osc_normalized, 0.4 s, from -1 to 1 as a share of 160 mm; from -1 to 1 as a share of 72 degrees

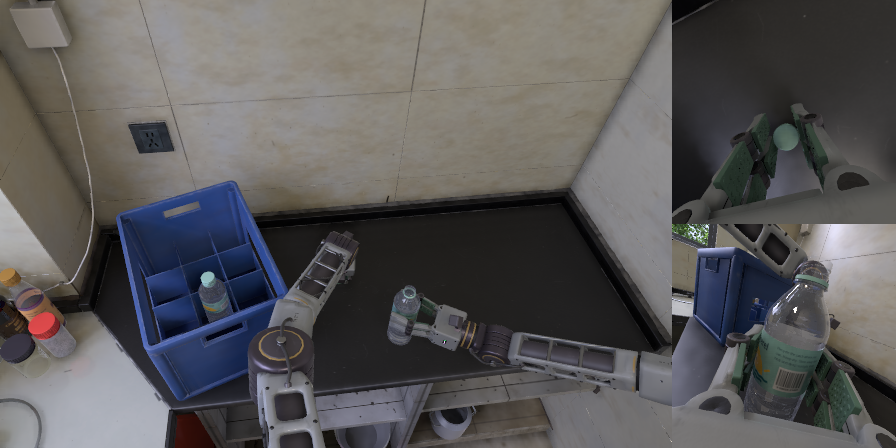R 608 24 129, 51 86 1, 86 -51 -1, 55. L 803 150 26, 37 -5 -93, -13 -99 0, 29. Camera 55 265 1088, 66 -9 -75, -12 -99 1

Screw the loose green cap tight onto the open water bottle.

[0.000, 0.000, 0.000, 0.000, 0.000, 0.000, 0.08, -0.045, -0.017, 0.019, 0.000, 0.000, 0.000, 0.58]
